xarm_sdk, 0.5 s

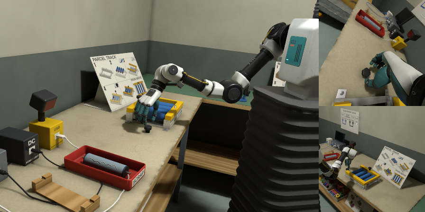R 586 -171 57, 0 0 -100, 75 66 0, 49, tips 15 15 124, 21 79 125, 4 78 125, -12 79 122, -27 81 109. Base. Camera 829 902 479, -24 -92 -30, -97 22 10
arm.set_servo_cartesian([586.3, -171.0, 56.7, 179.8, 0.0, 131.0])
arm.set_gripper_position(430)
arm.move_thumb(14.5, 14.9, 124.3)
arm.move_index(21.4, 78.5, 125.1)
arm.move_middle(3.6, 78.5, 124.9)
arm.move_ring(-12.3, 79.1, 121.6)
arm.move_little(-27.0, 80.7, 109.3)
base.move(0.0, 0.0, 0.0)

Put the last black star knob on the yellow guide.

arm.set_servo_cartesian([585.6, -169.6, 41.1, 179.8, -0.2, 132.1])
arm.set_gripper_position(413)
arm.move_thumb(14.5, 15.9, 124.3)
arm.move_index(21.3, 78.1, 125.9)
arm.move_middle(3.6, 77.5, 124.9)
arm.move_ring(-12.3, 78.1, 121.6)
arm.move_little(-27.0, 80.8, 109.3)
